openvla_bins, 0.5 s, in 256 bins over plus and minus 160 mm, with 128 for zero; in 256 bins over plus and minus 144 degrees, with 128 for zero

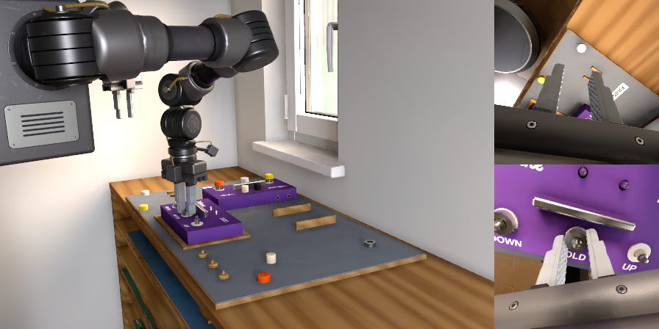R -148 107 1245, 3 98 20, 79 10 -61, 24. L -368 -152 1549, 4 98 21, 69 -17 71, 30. Base. Camera 420, -4 -98 -21

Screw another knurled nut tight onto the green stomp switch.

128 128 127 129 172 137 1 128 128 128 128 128 128 69 128 128 128
